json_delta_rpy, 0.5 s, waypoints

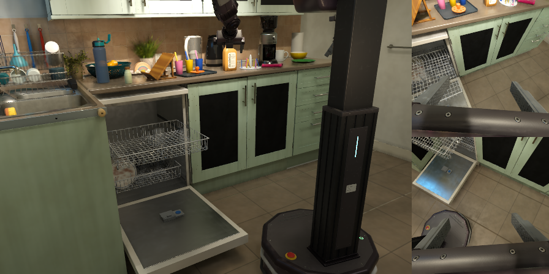R 357 -247 1071, 35 36 -86, 71 -70 -1, 110. L 394 289 1110, 74 -24 -63, -31 -95 0, 110. Base. Camera -1060 844 1219, 91 -27 -33, -29 -96 -3

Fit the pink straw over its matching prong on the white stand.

{"right": {"position": {"x": -0.5, "y": 1.1, "z": 0.7}, "rotation": {"roll": -0.1, "pitch": -0.1, "yaw": 0.0}}, "left": {"position": {"x": -0.7, "y": 1.2, "z": 0.0}, "rotation": {"roll": -0.1, "pitch": -0.1, "yaw": 0.0}}, "base": {"forward": 50.9, "left": -61.8, "turn_left": 0.9}}
